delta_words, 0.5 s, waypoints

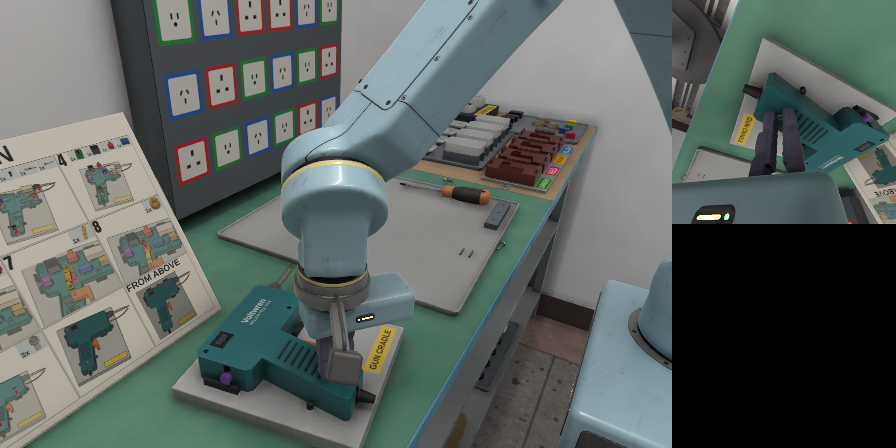R 0 350 366, 0 100 0, -95 0 -32, 7. Base. Camera 414, 1 46 89, 100 -1 0

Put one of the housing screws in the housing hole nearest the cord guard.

R right 1 up 1 away 4 cw 62 close 2 B500500500
